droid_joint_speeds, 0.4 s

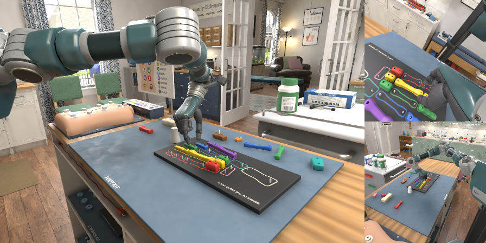R joints 52 100 -74 90 109 -105 -142, 211 -544 86, -14 -14 -98, -71 70 1, 17, tips 16 24 124, 15 70 126, 6 43 69, -10 40 61, -21 39 56. Torso joints 723. Base. Camera -478 -523 362, 95 2 -30, 1 -100 -4

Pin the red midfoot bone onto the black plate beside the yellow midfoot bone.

[0.13, -0.40, 0.26, -0.04, 0.19, -0.05, 0.33, 0.77, 0.000, 0.000, 0.000, 0.000, 0.000, 0.000, 0.000, 0.001, 0.006, 0.000, 0.001, 0.005, 0.002, 0.001, 0.004, 0.000, 0.000, 0.000, 0.000]
